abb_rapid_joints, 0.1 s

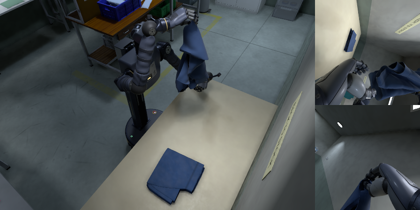R joints 124 19 -36 66 -90 68 -170, 457 -21 1620, 44 70 -57, 30 49 82, 0, tips 17 47 121, 21 60 125, 3 59 125, -12 54 122, -27 57 109. L joints 11 30 -6 105 135 -66 71, 453 135 1085, -26 -63 73, -53 73 44, 58, tips 15 -11 125, 21 -83 125, 4 -84 125, -13 -85 121, -28 -87 109. Torso joints 666. Base. Camera 931 -850 2147, -43 47 -77, 79 61 -7
T_ROB_R: MoveAbsJ [124.1,19.3,-36.2,66.5,-90.1,67.6,-170.0], vmax, fine, tool0;
T_ROB_R: g_MoveTo 0.0;
T_ROB_R: Set_thumb [17.1,47.0,120.7];
T_ROB_R: Set_index [21.0,60.4,125.2];
T_ROB_R: Set_middle [3.4,59.5,124.7];
T_ROB_R: Set_ring [-12.2,54.3,122.0];
T_ROB_R: Set_little [-27.0,56.9,109.4];
T_ROB_L: MoveAbsJ [11.1,29.7,-6.1,104.6,134.5,-65.5,71.3], vmax, fine, tool0;
T_ROB_L: g_MoveTo 57.8;
T_ROB_L: Set_thumb [15.3,-10.9,124.9];
T_ROB_L: Set_index [20.8,-83.4,125.4];
T_ROB_L: Set_middle [4.2,-83.9,125.3];
T_ROB_L: Set_ring [-12.6,-84.9,121.4];
T_ROB_L: Set_little [-27.8,-86.6,109.1];
Set_torso [666.3];
Set_base [0.0,0.0,0.0];

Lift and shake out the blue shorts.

T_ROB_R: MoveAbsJ [124.2,19.3,-36.2,66.4,-90.1,67.7,-170.0], vmax, fine, tool0;
T_ROB_R: Set_thumb [18.5,66.5,110.2];
T_ROB_R: Set_index [20.1,43.6,118.7];
T_ROB_R: Set_middle [4.5,51.9,121.2];
T_ROB_R: Set_ring [-12.2,54.2,122.0];
T_ROB_R: Set_little [-27.1,56.8,109.4];
T_ROB_L: MoveAbsJ [9.5,30.4,-8.0,107.3,135.5,-62.9,77.9], vmax, fine, tool0;
T_ROB_L: g_MoveTo 54.8;
T_ROB_L: Set_thumb [15.2,-11.2,124.9];
T_ROB_L: Set_index [20.8,-82.9,125.5];
T_ROB_L: Set_middle [4.2,-82.5,125.3];
T_ROB_L: Set_ring [-12.6,-84.0,121.4];
T_ROB_L: Set_little [-27.8,-86.2,109.1];
